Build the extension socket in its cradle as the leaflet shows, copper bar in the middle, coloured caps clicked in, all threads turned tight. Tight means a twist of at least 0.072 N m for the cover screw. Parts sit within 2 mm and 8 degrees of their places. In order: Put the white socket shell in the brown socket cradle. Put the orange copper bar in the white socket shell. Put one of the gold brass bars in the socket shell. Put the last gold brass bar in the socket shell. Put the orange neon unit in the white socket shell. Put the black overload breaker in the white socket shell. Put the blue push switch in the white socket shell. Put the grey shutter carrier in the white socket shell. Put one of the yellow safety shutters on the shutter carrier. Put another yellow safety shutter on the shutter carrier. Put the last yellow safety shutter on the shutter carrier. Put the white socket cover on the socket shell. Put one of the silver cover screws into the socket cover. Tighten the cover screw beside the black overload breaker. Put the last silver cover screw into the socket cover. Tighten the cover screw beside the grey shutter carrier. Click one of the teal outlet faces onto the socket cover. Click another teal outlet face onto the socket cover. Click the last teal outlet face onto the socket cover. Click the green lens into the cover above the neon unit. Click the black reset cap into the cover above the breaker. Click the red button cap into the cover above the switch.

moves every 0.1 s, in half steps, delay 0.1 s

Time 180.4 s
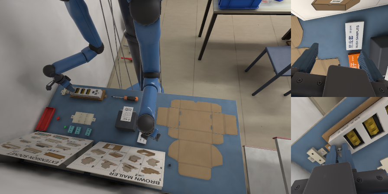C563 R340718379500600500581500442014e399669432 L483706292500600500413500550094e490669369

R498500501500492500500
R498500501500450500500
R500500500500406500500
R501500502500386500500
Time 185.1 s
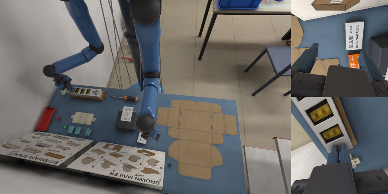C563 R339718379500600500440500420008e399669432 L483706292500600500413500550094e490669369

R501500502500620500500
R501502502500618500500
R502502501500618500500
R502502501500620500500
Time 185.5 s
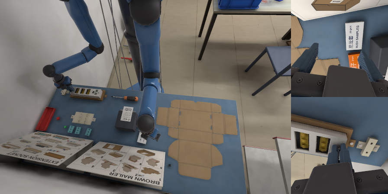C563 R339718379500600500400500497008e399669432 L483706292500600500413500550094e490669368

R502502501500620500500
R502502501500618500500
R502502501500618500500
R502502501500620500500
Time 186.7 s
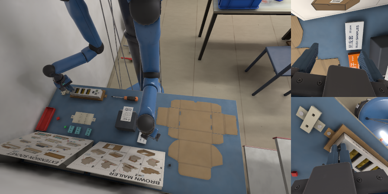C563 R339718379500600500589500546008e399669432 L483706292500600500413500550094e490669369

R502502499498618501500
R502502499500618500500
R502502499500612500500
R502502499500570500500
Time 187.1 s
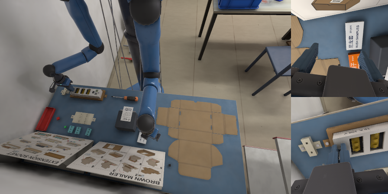C563 R339718379500600500591500460008e399669432 L483706292500600500413500550094e490669369

hold
R500502500500504500500
hold
hold
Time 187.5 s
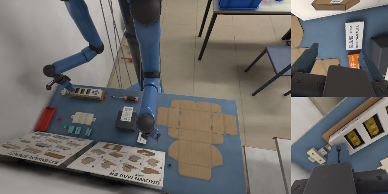C563 R339718379500600500581500441008e399669432 L483706292500600500413500550094e490669369

R500502500500498500506
hold
hold
hold
hold
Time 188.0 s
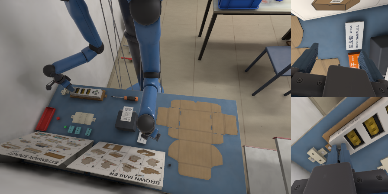C563 R339718379500600500581500441014e399669432 L483706292500600500413500550094e490669369

hold
R502502499500492500500
R502502499500452500500
R500502500500408500500
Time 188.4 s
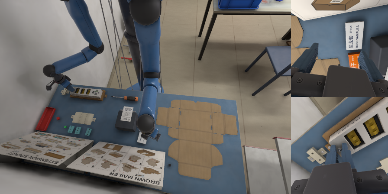C563 R339718379500600500589500454014e399669432 L483706292500600500413500550094e490669369

R501502502500390500500
R500502500500388500500
R498502501500386500500
R498502501500386500500
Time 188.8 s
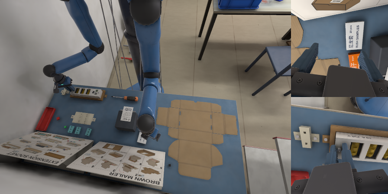C563 R340718379500600500594500535014e399669432 L483706292500600500413500550094e490669369

R500502500500388500500
R500502500500388500500
R500502500500386500500
R500502500500386500500
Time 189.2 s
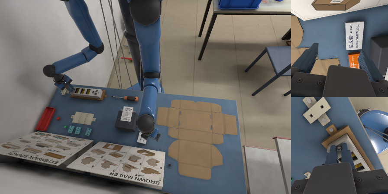C563 R340718379500600500535500594014e399669432 L483706292500600500413500550094e490669369

R498502501500388500500
R498502501500388500500
R500502500500388500500
R500502500500386500500
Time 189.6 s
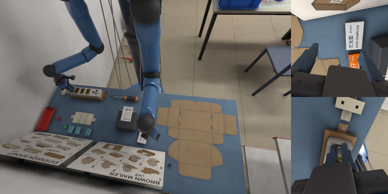C563 R339718379500600500453500589014e399669432 L483706292500600500413500550094e490669369

R500502500500386500500
R500502500500388500500
R500502500500388500500
R500502500500386500500
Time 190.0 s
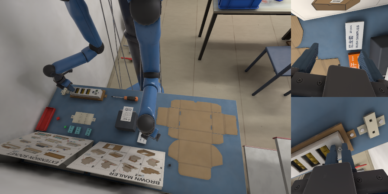C563 R340718379500600500403500523014e399669432 L483706292500600500413500550094e490669369

R500502500500386500500
R500502500500396500500
R500502500500434500500
hold
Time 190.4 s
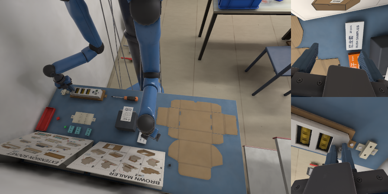C563 R340718379500600500411500455014e399669432 L483706292500600500413500550094e490669369

R500502500500496500500
hold
hold
R500502500500502500495
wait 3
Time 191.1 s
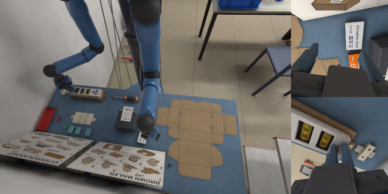C563 R340718379500600500412500453014e399669432 L483706292500600500413500550094e490669369

hold
R501502502500500500497
hold
hold
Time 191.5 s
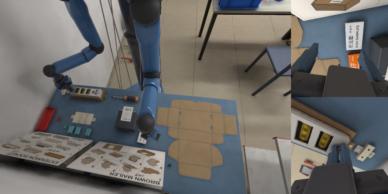C563 R339718379500600500412500452008e399669432 L483706292500600500413500550094e490669369

R500502500500510500500
R500502500500550500500
R501502502500590500500
R501502502500610500500
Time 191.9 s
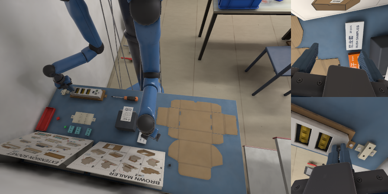C563 R339718379500600500403500475008e399669432 L483706292500600500413500550094e490669369

R502502501500616500500
R502502501500616500500
R502502501500616500500
R502502501500616500500
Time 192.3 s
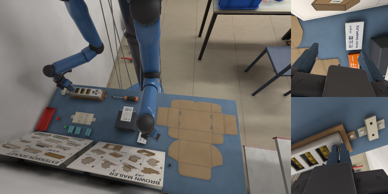C563 R339718379500600500417500556008e399669432 L483706292500600500413500550094e490669369

R502502501500614500500
R502502501500614500500
R502502501500616500500
R502502499500616500500
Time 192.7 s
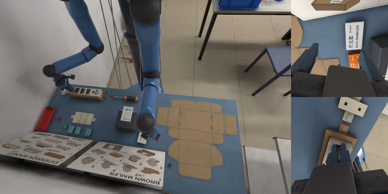C563 R339718379500600500487500599008e399669432 L483706292500600500413500550094e490669369

R502502499500616500500
R500502500500616500500
R500502500500616500500
R500502500500616500500
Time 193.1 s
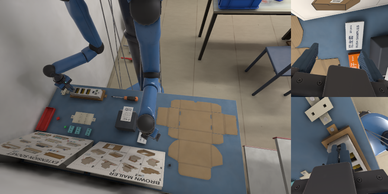C563 R339718379500600500566500575008e399669432 L483706292500600500413500550094e490669369

R501502502500616500500
R501502502500616500500
R501502502500616500500
R502502501500614500500
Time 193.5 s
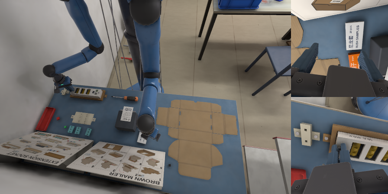C563 R339718379500600500600500500008e399669432 L483706292500600500413500550094e490669369

R502502501500608500500
R502502499500570500500
hold
hold
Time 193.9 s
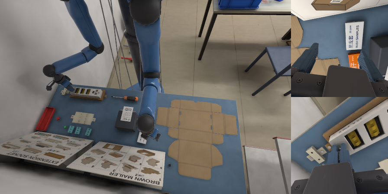C563 R339718379500600500582500443008e399669432 L483706292500600500413500550094e490669369

hold
R502502499500502500506
hold
hold
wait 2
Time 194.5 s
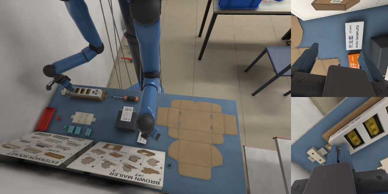C563 R339718379500600500582500442013e399669432 L483706292500600500413500550094e490669369

hold
hold
hold
hold
R505488495500502500540
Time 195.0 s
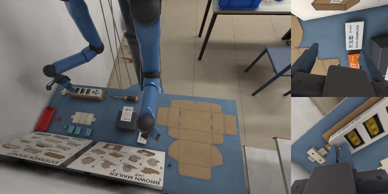C563 R339718379500600500582500442013e399669432 L483706292500600500413500550094e490669369

R509474485500498500540
R517474462500484500540
R530484440500470500540
R539492421500454500539
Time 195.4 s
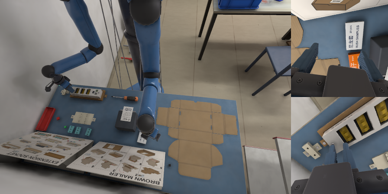C563 R344714372499600500588501452032e397669430 L483706292500600500413500550094e490669369

R545498412499442498500
R546500407499438498500
R548500407498438499500
R548498407498438499500
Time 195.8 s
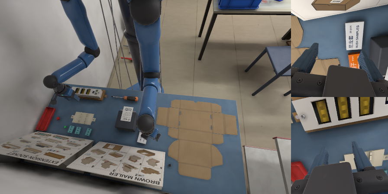C563 R354714352500600500600500496057e392669421 L483706292500600500413500550094e490669369

R548498407498438501500
R547498405500436500500
R548498407499436498500
R546500407498438499500
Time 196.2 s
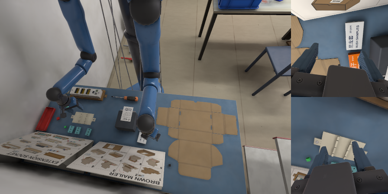C563 R364713332500600501590500543057e389666406 L483706292500600500413500550094e490669369

R546500407498438501500
R548498407500438500500
R547500409499438498500
R538510424498438499500
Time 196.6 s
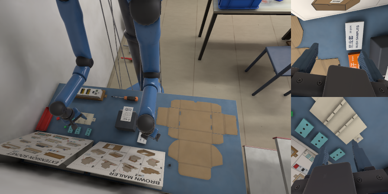C563 R375714311500600501561499579057e390659389 L483706292500600500413500550094e490669369

R528520443498440501500
R518524466500448500500
R508522483499460498500
R503514495498478499500
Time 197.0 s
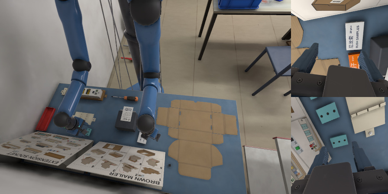C563 R379719302500600501526499597057e390654381 L483706292500600500413500550094e490669369

R500504500
hold
hold
R499516502
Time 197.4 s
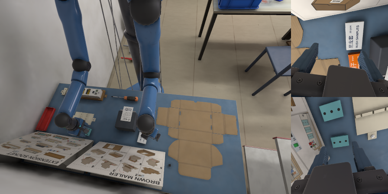C563 R380719302500600500523500597057e390655381 L483706292500600500413500550094e490669369

R499530502500502500500
R499536502
R498536501500502500500
R498528501
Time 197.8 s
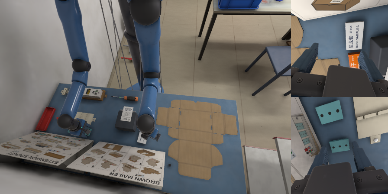C563 R379727303500600500524500597057e390654381 L483706292500600500413500550094e490669369

R500516500
R500506500
hold
R500500500
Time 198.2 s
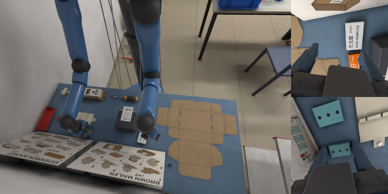C563 R379729303500600500524500597057e390654380 L483706292500600500413500550094e490669369

hold
R500500500500500500460
R500498500500500500460
R500498500500500500460
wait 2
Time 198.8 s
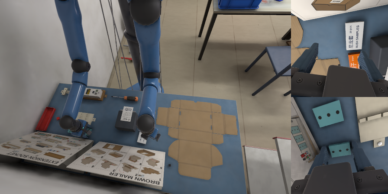C563 R379729303500600500524500597046e390654380 L483706292500600500413500550094e490669369

R500498500500500500490
R500498500500500500490
R500498500500500500490
R501496502
R501484504
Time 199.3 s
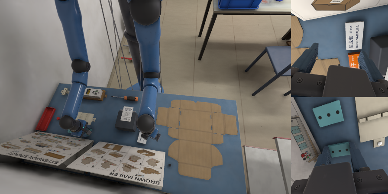C563 R379729303500600500524500597045e390654380 L483706292500600500413500550094e490669369

R500468508
R498452525
R496446547500498500500
R491450568
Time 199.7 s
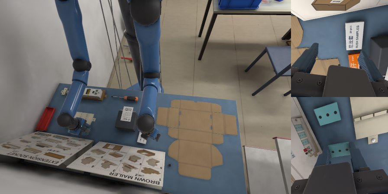C563 R379721306500600500524500597045e391658387 L483706292500600500413500550094e490669368

R490458587502498499500
R488472598502496499500
R488486602
R488496604502498501500
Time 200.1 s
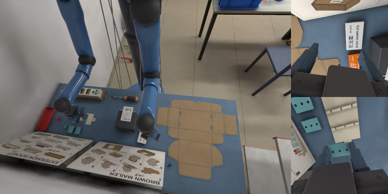C563 R376713325500600499521501598045e392666406 L483706292500600500413500550094e490669368

R489500606502498501500
R488502604500496500500
R488502602
R488500604502498499500
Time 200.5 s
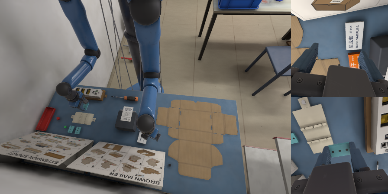C563 R374713348500600499519501598045e396669426 L483706292500600500413500550094e490669368

R490500602502498501500
R490500587502498501500
R491502568502498499500
R494504549500498500500
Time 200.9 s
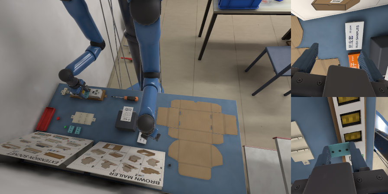C563 R371712368500600500518500598045e402668442 L483706292500600500413500550094e490669368

R497506530500498500500
R500506515
R499502504
hold
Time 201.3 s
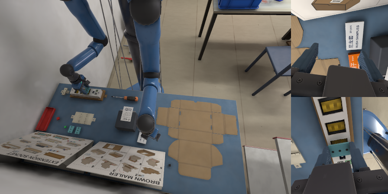C563 R371714374500600500517500599045e404668445 L483706292500600500413500550094e490669369

hold
R499508498
R498516499
R498516501
